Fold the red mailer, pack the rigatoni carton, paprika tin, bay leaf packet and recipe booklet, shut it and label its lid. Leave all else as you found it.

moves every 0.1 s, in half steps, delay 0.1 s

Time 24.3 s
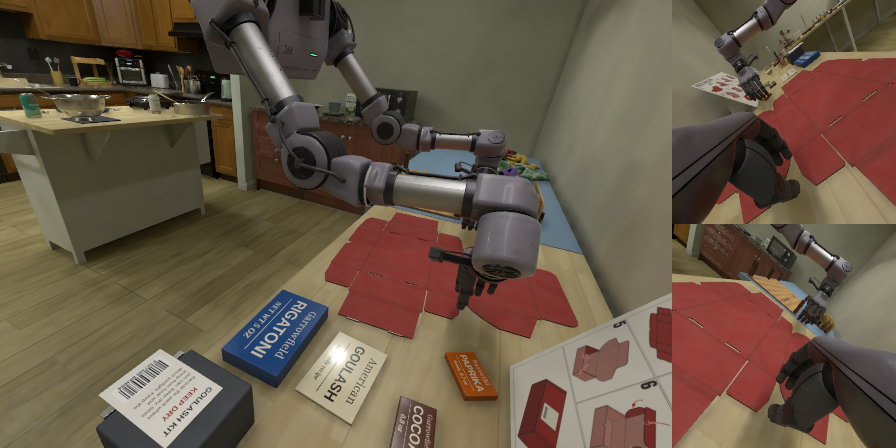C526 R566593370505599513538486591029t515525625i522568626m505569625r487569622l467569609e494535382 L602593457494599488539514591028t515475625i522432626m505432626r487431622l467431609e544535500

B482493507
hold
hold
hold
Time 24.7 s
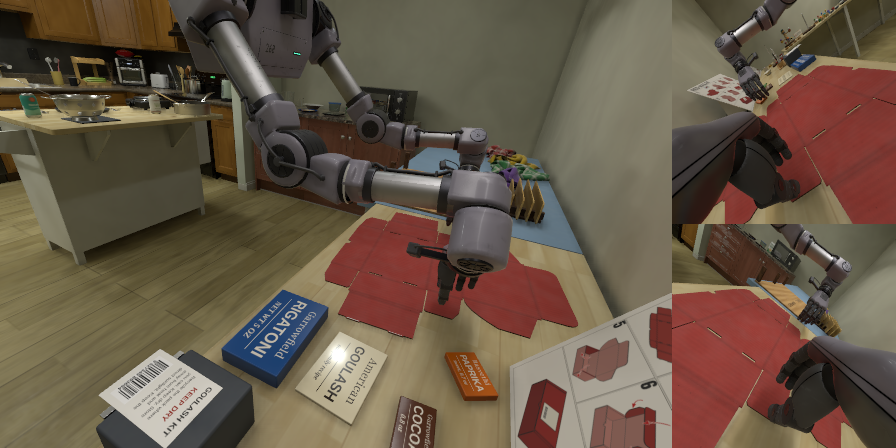C526 R561592372505599513537486592029t515525625i522568626m505569625r487569622l467569609e485535384 L595592459495599487537514592028t515475625i522432626m505432626r487431622l467431609e533535503

hold
hold
hold
hold
R498532502 L496532500
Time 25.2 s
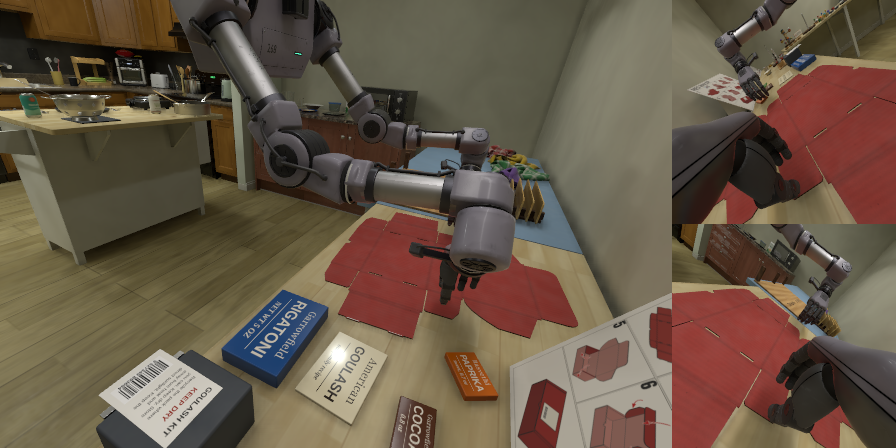C526 R561592372505599513537486592029t515525625i522568626m505569625r487569622l467569609e486535384 L596592459495599487537514592028t515475625i522432626m505432626r487431622l467431609e533535503

R496560506 L494560500
R496562506 L494562500
R498540502 L498540500
R502520500 L502520500
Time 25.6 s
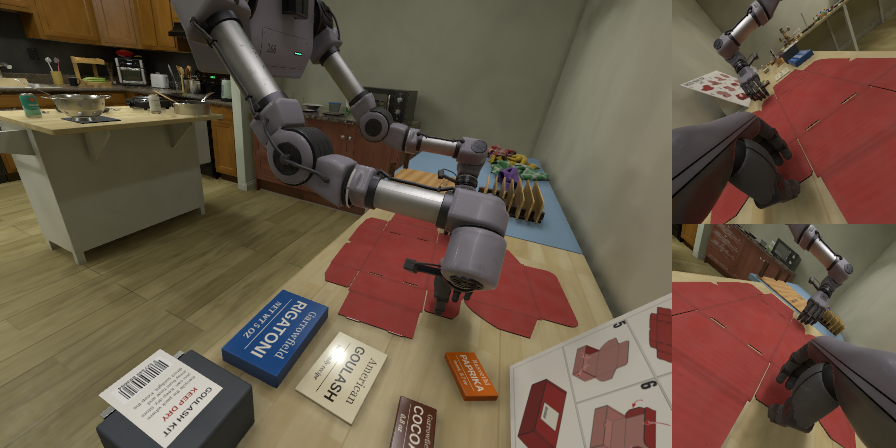C526 R560602373505599513537486592029t515525625i522568626m505569625r487569622l467569609e488534384 L595601459494599487537514592028t515475625i522432626m505432626r487431622l467431609e535533501

L498512500
R496510504t497499500 Lt497502500
Lt496502500
Rt496499500 Lt495502500
